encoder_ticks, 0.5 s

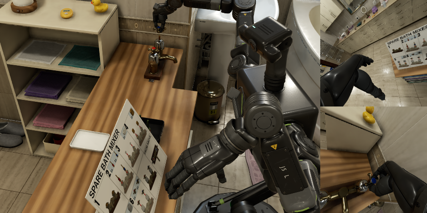R joints 49 119 -48 86 87 -60 45, 297 -747 990, 0 0 -100, 46 -89 0, 7, tips 15 32 124, 16 61 125, 7 45 63, -10 42 56, -22 42 51. L joints 129 65 -60 93 89 -115 27, 406 393 1215, 0 0 -100, -100 0 0, 96, tips 15 12 123, 21 -106 124, 4 -106 125, -13 -107 122, -28 -104 102. Torso joints 195. Base. Camera 579 870 1838, -14 -76 -64, -99 16 2
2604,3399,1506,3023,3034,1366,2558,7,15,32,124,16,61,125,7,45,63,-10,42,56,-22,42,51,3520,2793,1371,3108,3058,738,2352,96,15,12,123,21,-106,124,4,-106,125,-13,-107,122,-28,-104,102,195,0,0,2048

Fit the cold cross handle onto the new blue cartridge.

2604,3403,1488,3035,3021,1377,2580,0,18,44,120,17,49,121,7,45,63,-10,43,56,-22,42,51,3520,2793,1371,3108,3058,738,2352,96,15,12,123,21,-106,124,4,-106,125,-13,-107,122,-28,-104,102,195,0,0,2048
